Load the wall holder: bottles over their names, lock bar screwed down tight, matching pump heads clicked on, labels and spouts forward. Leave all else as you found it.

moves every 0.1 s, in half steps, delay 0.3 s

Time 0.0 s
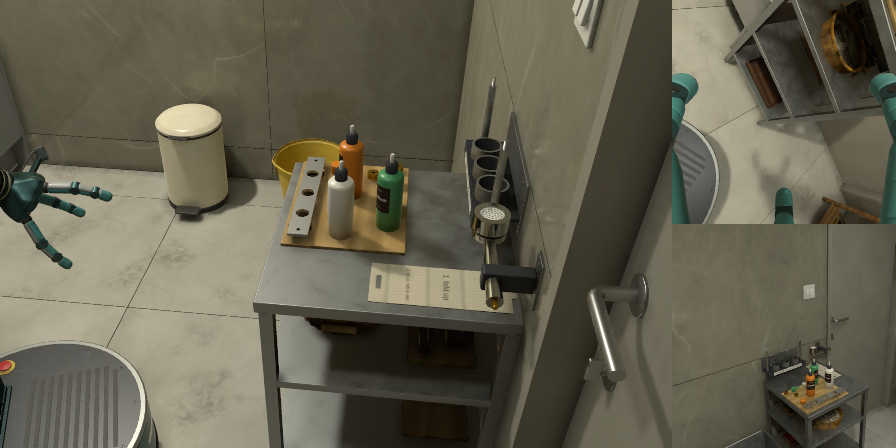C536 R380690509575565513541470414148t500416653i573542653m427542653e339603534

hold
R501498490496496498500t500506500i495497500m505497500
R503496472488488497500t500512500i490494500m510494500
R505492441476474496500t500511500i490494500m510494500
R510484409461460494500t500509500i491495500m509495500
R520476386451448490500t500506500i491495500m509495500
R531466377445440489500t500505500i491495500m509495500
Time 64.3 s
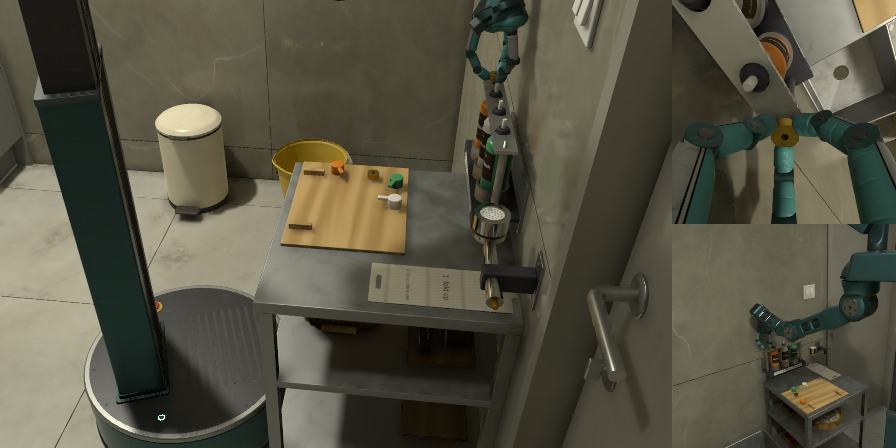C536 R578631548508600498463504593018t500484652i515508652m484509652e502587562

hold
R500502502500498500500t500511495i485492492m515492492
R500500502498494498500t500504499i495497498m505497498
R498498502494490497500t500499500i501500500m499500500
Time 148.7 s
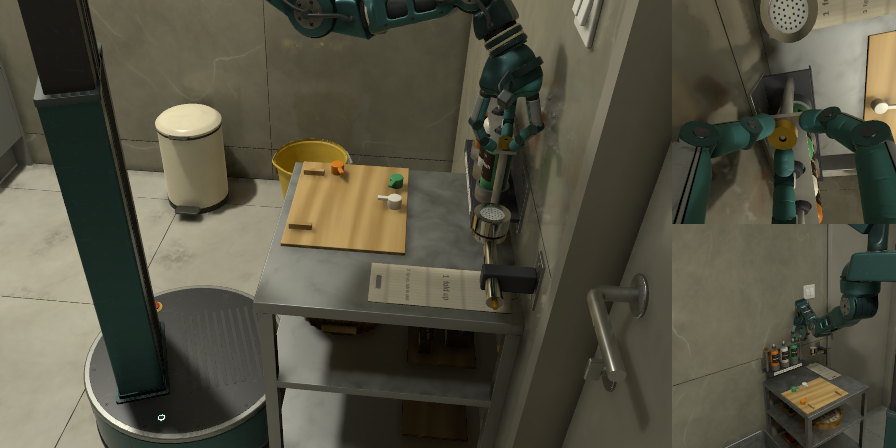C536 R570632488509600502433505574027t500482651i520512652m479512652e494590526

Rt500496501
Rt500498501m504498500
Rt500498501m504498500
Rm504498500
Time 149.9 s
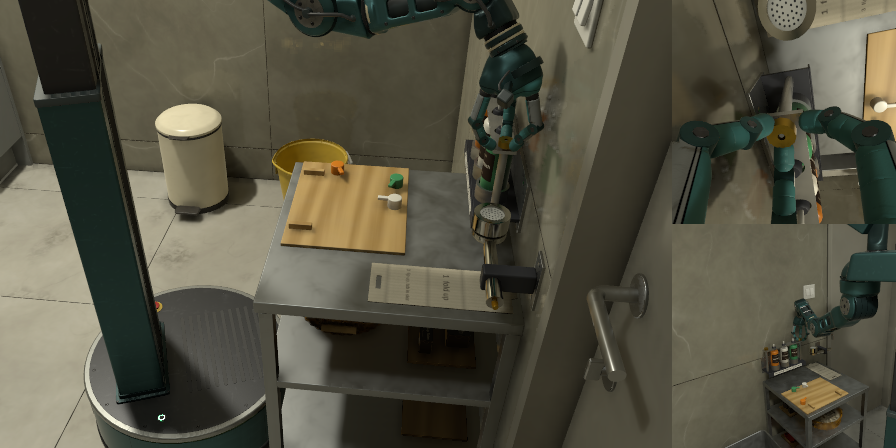C536 R570632488508600502434504575022t500482651i520512652m486508651e494590526

R500498498500572498500i461478467
R500498496500568498500i462478468m537479466
R497500494500556498500
R496500498500536498500t500529481i459476466m536479467
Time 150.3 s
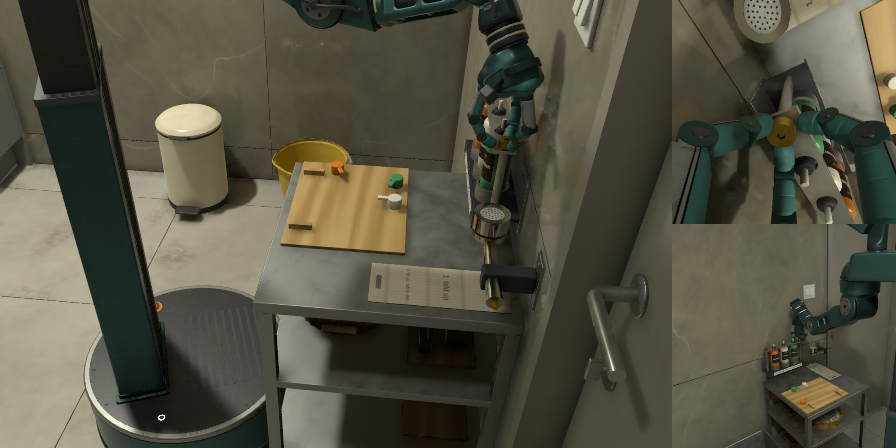C536 R570633489508600499461504592021t500481651i519511651m487508651e497587529

Ri459476465m538478466
hold
hold
hold
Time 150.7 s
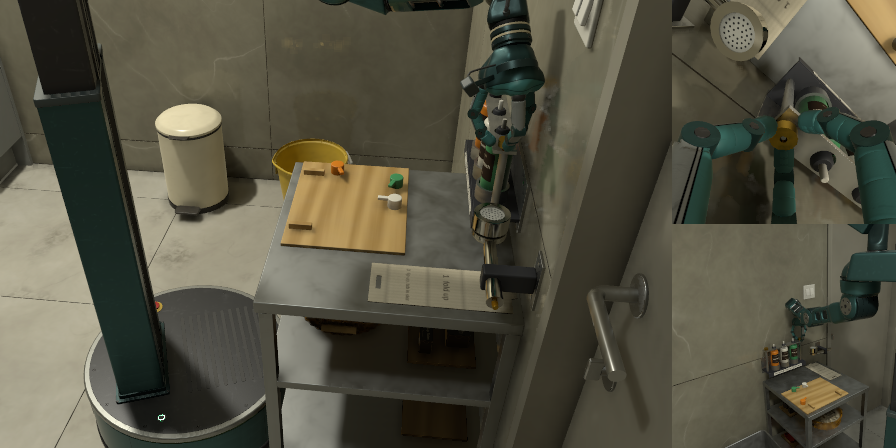C536 R570632488507600496491505600021t500485650i519511652m484509651e502578530

Rt500521488i467482476m533482476
Rt500507496i488493494m513493494
R502500500500502496500t500499500i501500500m500500501
R502500502500484498500
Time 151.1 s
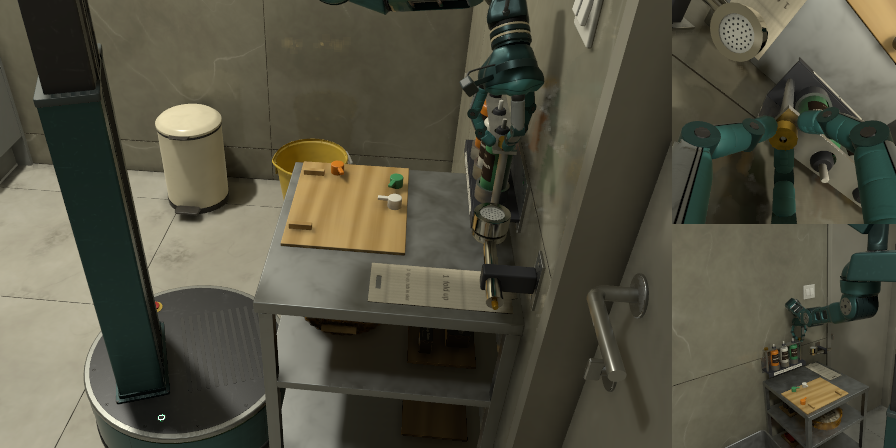C536 R570632488507600496492505600021t500485650i519511652m484509651e502578530

R502500500500462498500
R500502500502442500500m500500499
R498502500502430500500
R498500500500434500500i499499500
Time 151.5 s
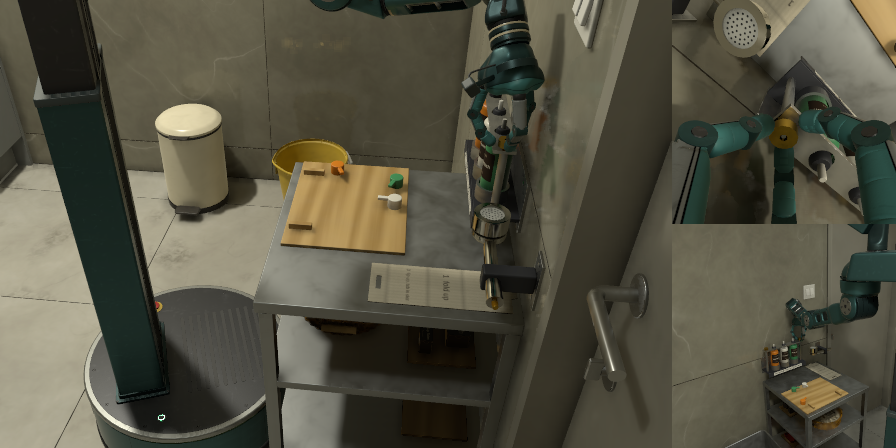C536 R570632488509600496487505599024t500482650i520512652m483510653e501581530

R500500500500448500500t500502499m501499499
R500500500500470498500i498499500m502499499
R500500500500490498500t500503498m502499499
Ri497498499
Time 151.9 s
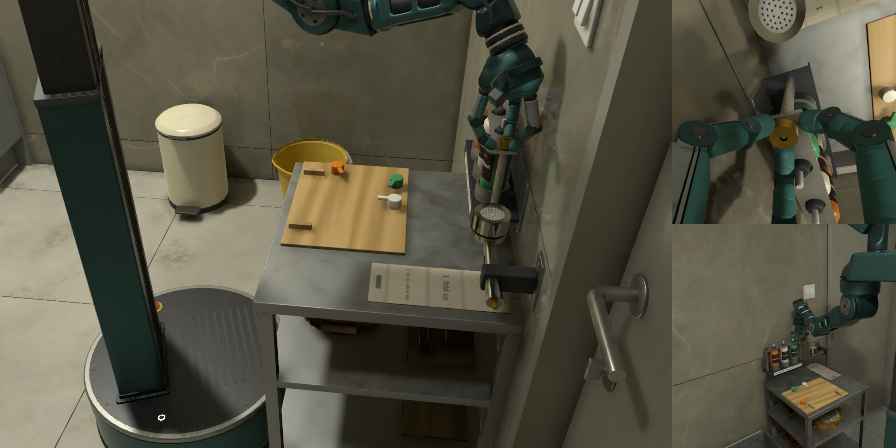C536 R570632488509600501440505580025t500482650i520512652m482511652e495589527

Rm502499499
Rt500503499i496498499m503498499
Rt500504499
Ri487492494m512493495
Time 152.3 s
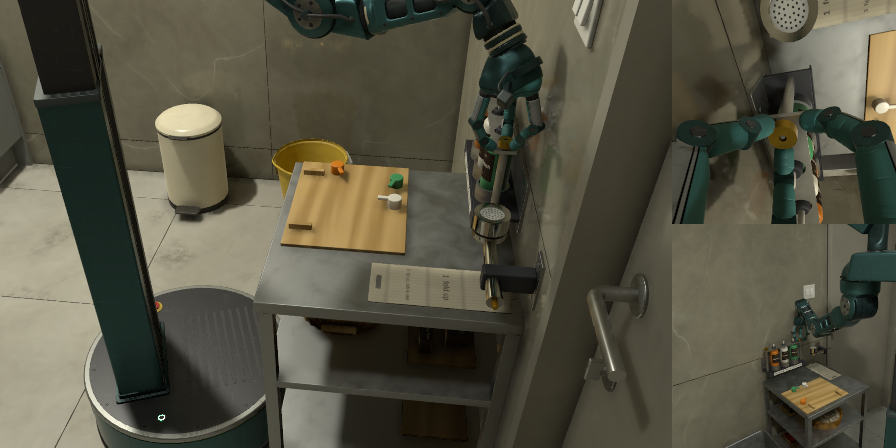C536 R570632488509600502434505575025t500482650i521512652m482510652e494591526

Rt500513494i476486486m523487487
Rt500520489i468482478m530483479
R502500502t500521487i467481476m531482477
R502500502500510500500t500519489i469482478m528484479
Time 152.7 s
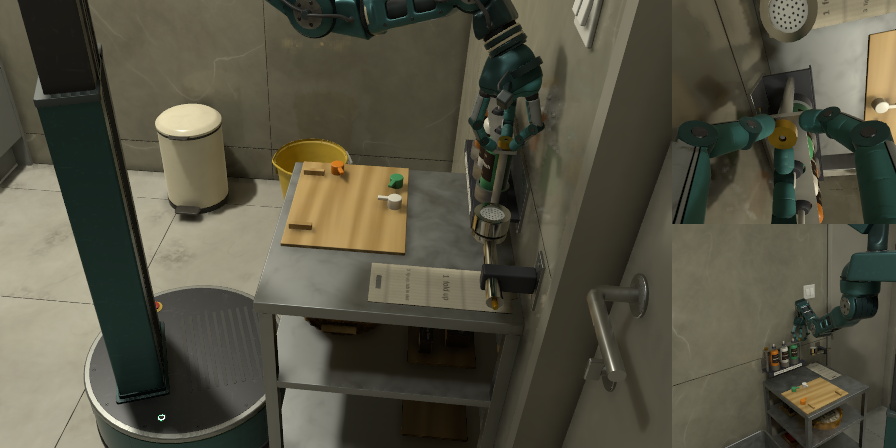C536 R570632488509600502434505575024t500482650i520512652m483510652e494591526

R502500502500530498500t500522487i465480474m532482476
R502500504500550498500t500525484i462478469m535480471
R502500502500568498500t500529481i460477466m537479468
R502500500500572498500t500530480
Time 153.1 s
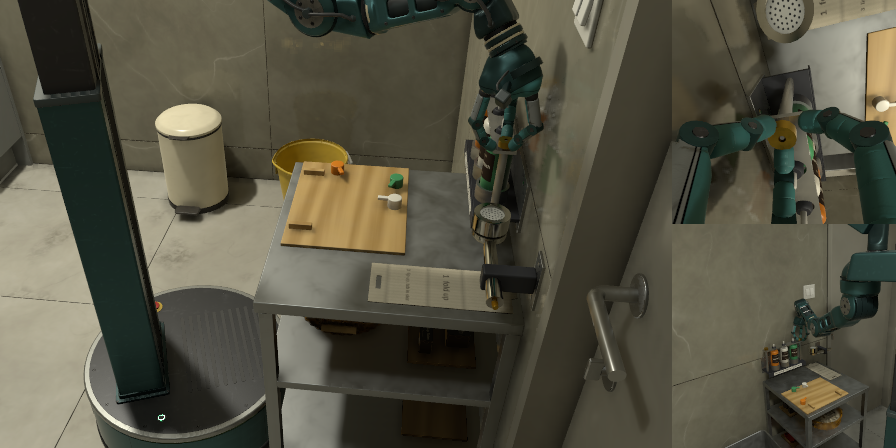C536 R570632488509600501436505576022t500483650i520511652m484510651e494590527

R502500496500564498500i462478467m534480470
R502500498500546498500t500531479i462477466
Rt500528481i462477467m538478467
R506500499500508496500
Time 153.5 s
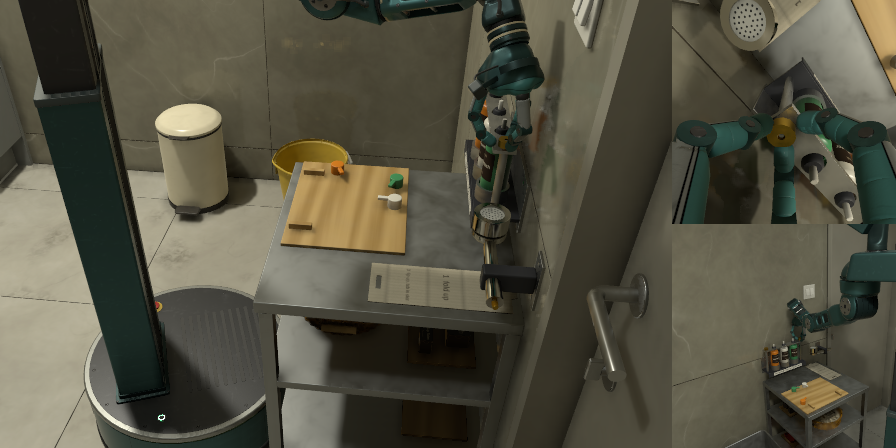C536 R570632488508600497479505598021t500482650i518510652m484509651e499584530

hold
hold
Rt500514493i478487487m523486487
Rt500501500i500500501m501500500
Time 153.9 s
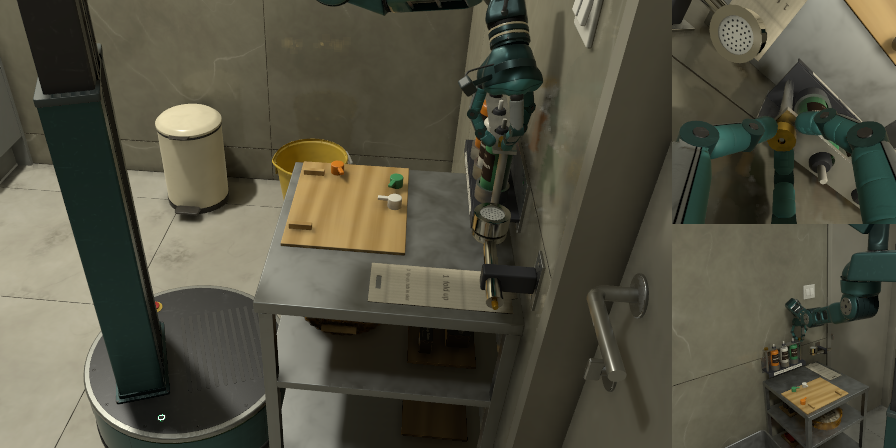C536 R569632488507600495492505600021t500485649i518510652m482510651e501579530

R506500501502494496500t500499500i501500500m500500501
R506500501502474498500m500500499
R504502500500450500500
R502502500500432498500t500502499m501500499
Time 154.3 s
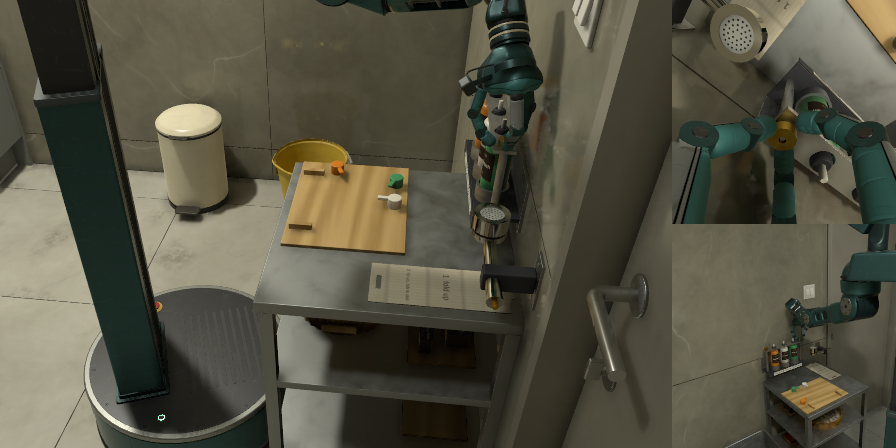C536 R569632488508600496491505600023t500483650i519511653m482511652e501579530

R500502500500430498500t500503499i498499499
R498502498500440500500
R500500500500460500500t500504498
R502500500500482498500i497498499
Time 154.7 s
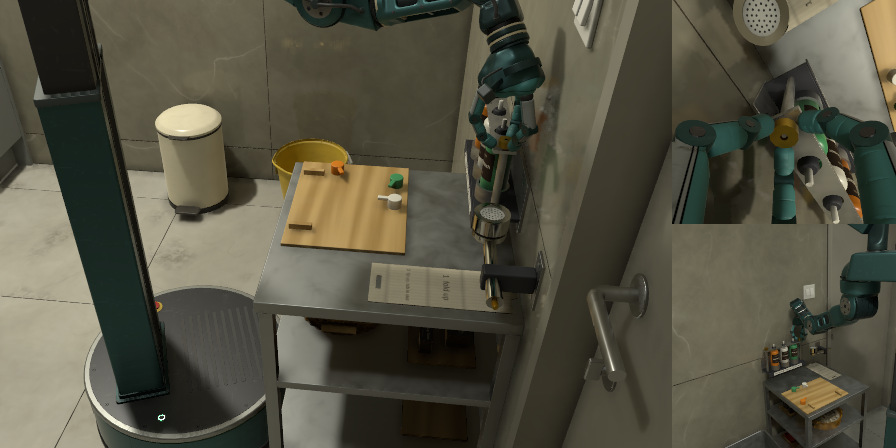C536 R570632488509600499460505591025t500482650i519511652m482510651e497587529

Rt500504498i496498499m501499500
Rt500504498
Ri495497498
Rt500506498i483490492m515491493
